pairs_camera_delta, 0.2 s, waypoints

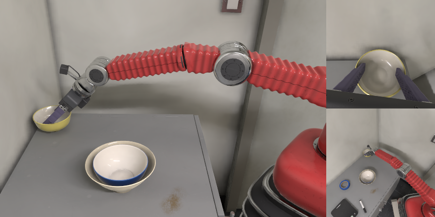R -391 31 1064, -71 55 44, 15 -50 85, 87. Camera 626, 3 -86 -51

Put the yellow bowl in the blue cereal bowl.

position x=+3 y=-22 z=-16 rotation rx=+0.0 ry=-0.1 rz=+0.1 grip=+25
